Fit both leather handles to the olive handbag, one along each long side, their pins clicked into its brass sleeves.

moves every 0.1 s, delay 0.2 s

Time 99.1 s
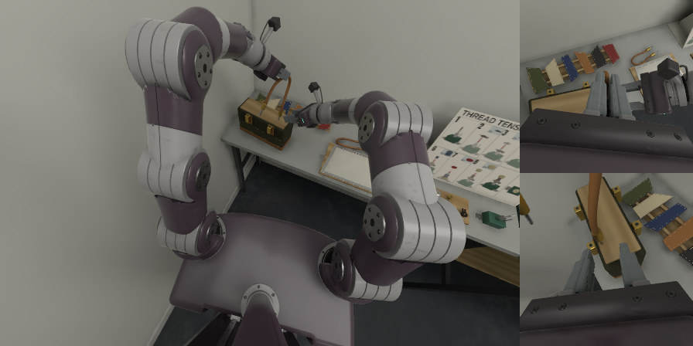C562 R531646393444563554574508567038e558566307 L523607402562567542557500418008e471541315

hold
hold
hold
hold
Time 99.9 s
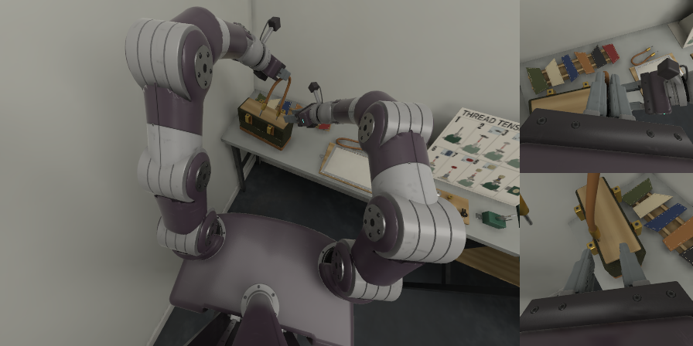C562 R531646393444563554574508567038e558566307 L523607402562567542557500418008e471541315

hold
hold
hold
hold
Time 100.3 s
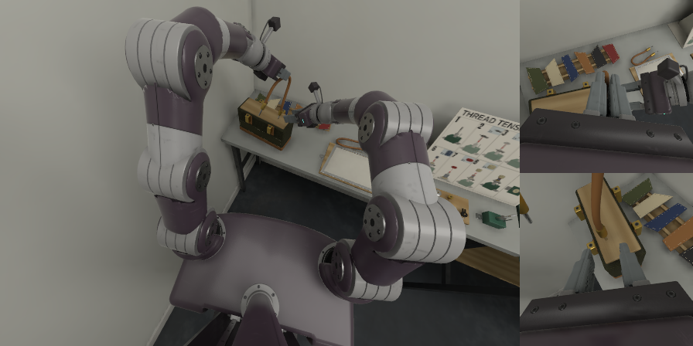C562 R531646393444563554574508567038e558566307 L523607402562567542557500418008e471541315

hold
hold
hold
hold
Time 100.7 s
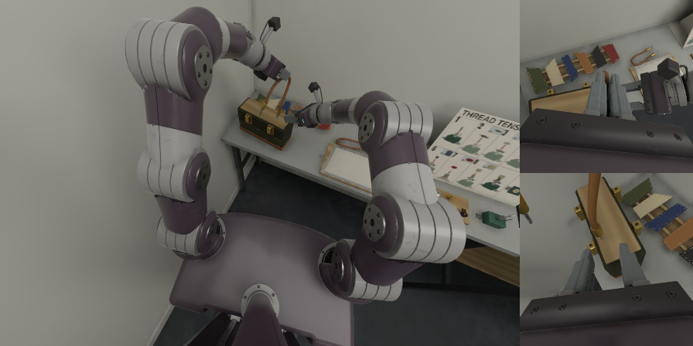C562 R531646393444563554574508567038e558566307 L523607402562567542557500418008e471541315

hold
hold
hold
hold
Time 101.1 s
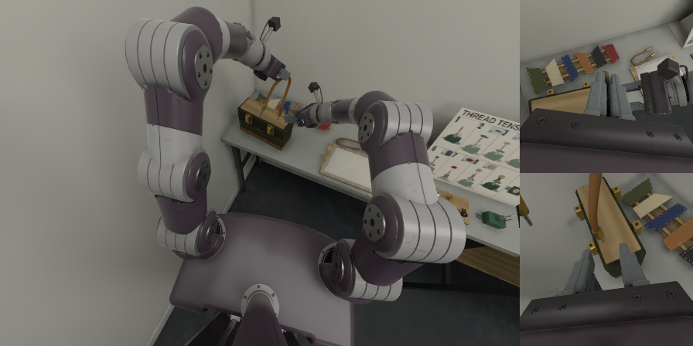C562 R531646393444563554574508567038e558566307 L523607402562567542557500418008e471541315

hold
hold
hold
hold
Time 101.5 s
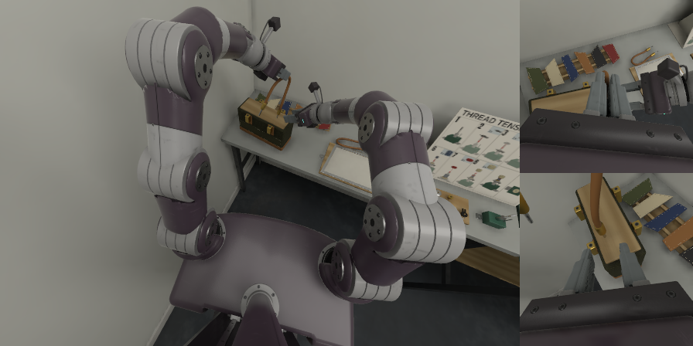C562 R531646393444563554574508567038e558566307 L523607402562567542557500418008e471541315

hold
hold
hold
hold
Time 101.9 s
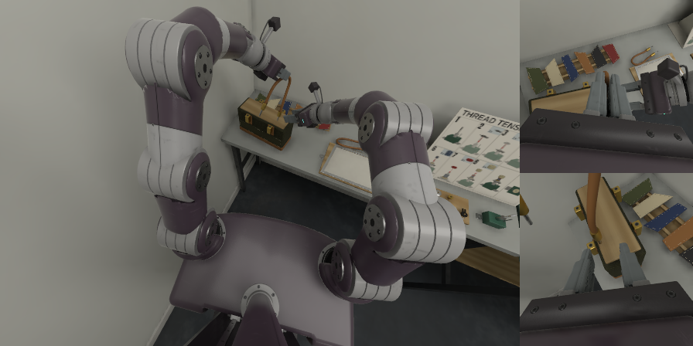C562 R531646393444563554574508567038e558566307 L523607402562567542557500418008e471541315

hold
hold
hold
hold
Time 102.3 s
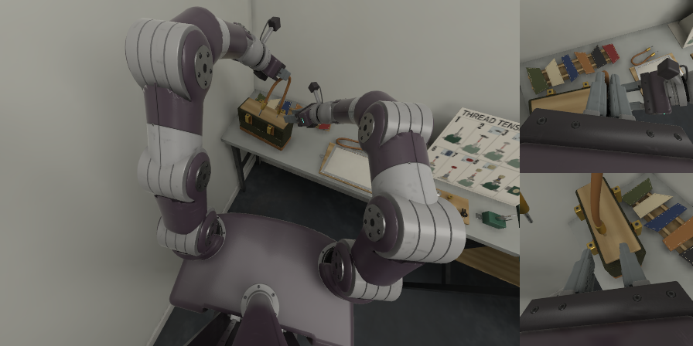C562 R531646393444563554574508567038e558566307 L523607402562567542557500418008e471541315

hold
hold
hold
hold
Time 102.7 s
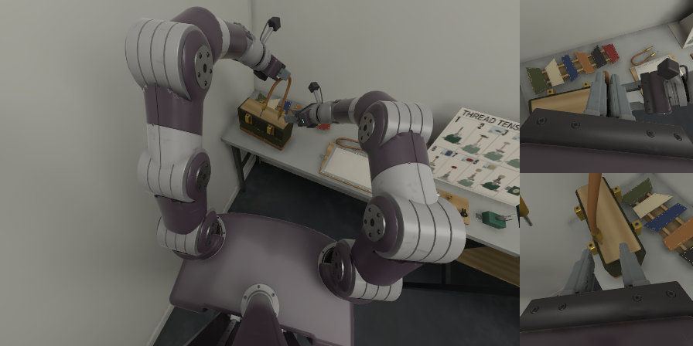C562 R531646393444563554574508567038e558566307 L523607402562567542557500418008e471541315

hold
hold
hold
hold
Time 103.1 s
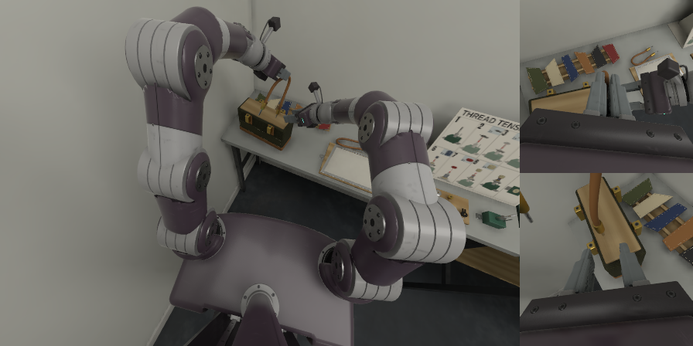C562 R531646393444563554574508567038e558566307 L523607402562567542557500418008e471541315

hold
hold
hold
hold
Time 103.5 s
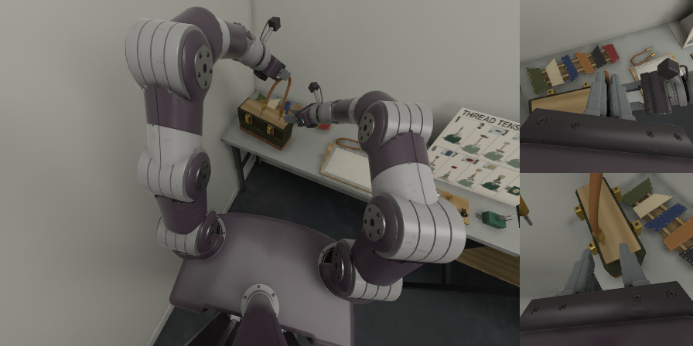C562 R531646393444563554574508567038e558566307 L523607402562567542557500418008e471541315

hold
hold
hold
hold
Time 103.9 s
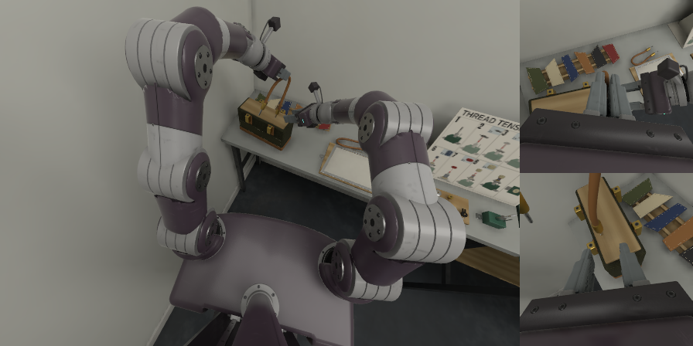C562 R531646393444563554574508567038e558566307 L523607402562567542557500418008e471541315

hold
hold
hold
hold
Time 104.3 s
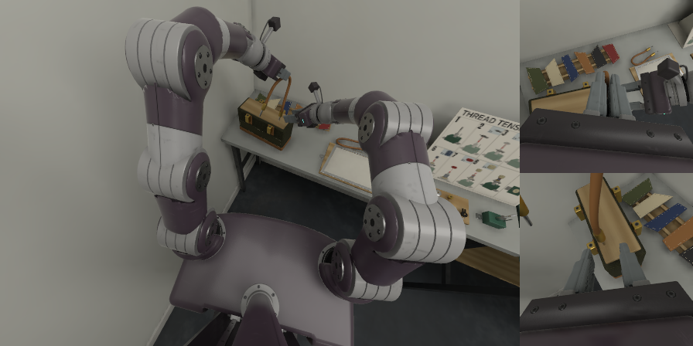C562 R531646393444563554574508567038e558566307 L523607402562567542557500418008e471541315

hold
hold
hold
hold
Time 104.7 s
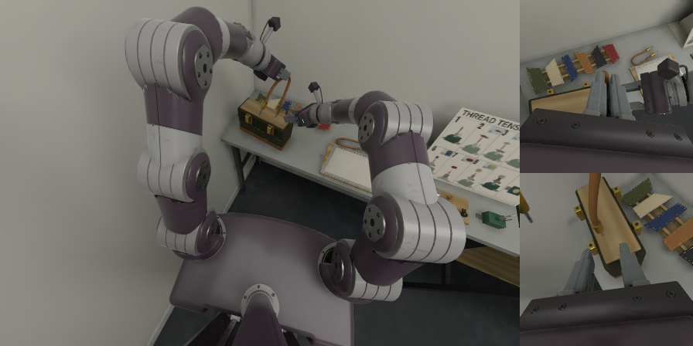C562 R531646393444563554574508567038e558566307 L523607402562567542557500418008e471541315

hold
hold
hold
hold
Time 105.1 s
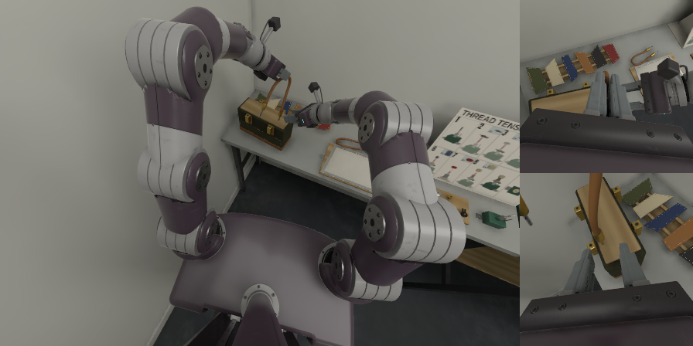C562 R531646393444563554574508567038e558566307 L523607402562567542557500418008e471541315

hold
hold
hold
hold
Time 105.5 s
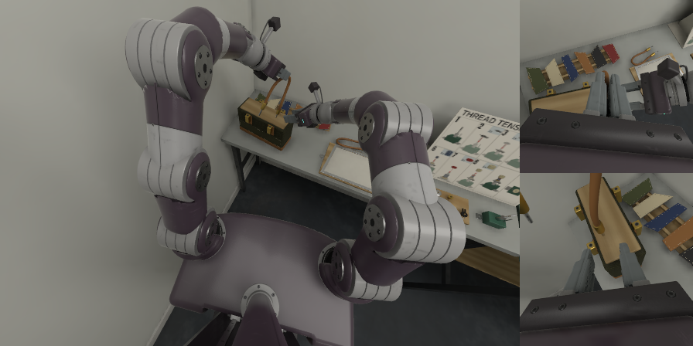C562 R531646393444563554574508567038e558566307 L523607402562567542557500418008e471541315

hold
hold
hold
hold
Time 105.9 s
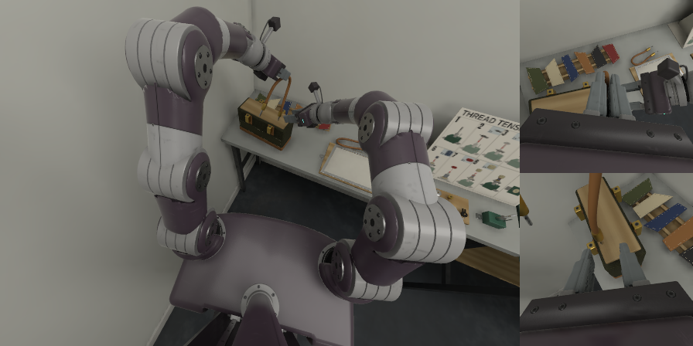C562 R531646393444563554574508567038e558566307 L523607402562567542557500418008e471541315

hold
hold
hold
hold
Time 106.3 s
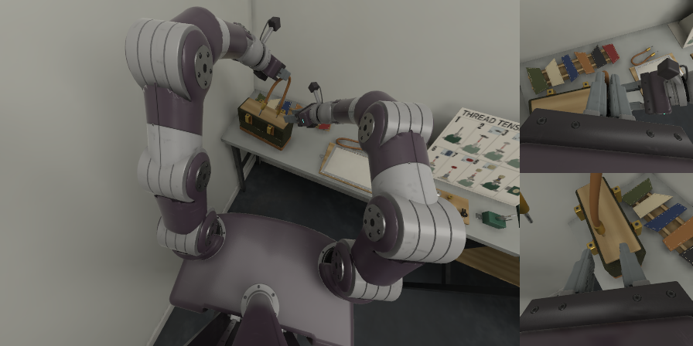C562 R531646393444563554574508567038e558566307 L523607402562567542557500418008e471541315

hold
hold
hold
hold
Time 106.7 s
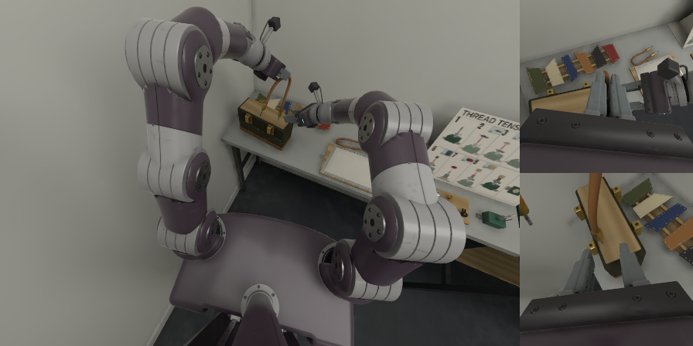C562 R531646393444563554574508567038e558566307 L523607402562567542557500418008e471541315

hold
hold
hold
hold
